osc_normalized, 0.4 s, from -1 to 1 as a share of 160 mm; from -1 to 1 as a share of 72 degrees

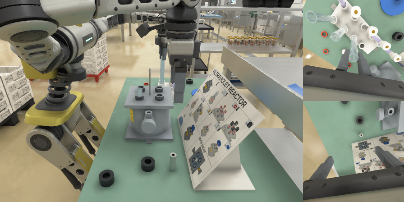R 420 -309 331, 0 0 -100, 0 100 0, 110. L 406 387 224, 0 0 -100, 50 -86 0, 22. Base. Camera 370 -763 523, -2 89 -45, 100 3 1

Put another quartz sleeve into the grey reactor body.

[0.000, 0.000, 0.000, 0.000, 0.000, 0.000, -1.00, -0.006, -0.064, 0.359, -0.001, -0.001, -0.014, 0.99, 0.000, 0.000, 0.000]
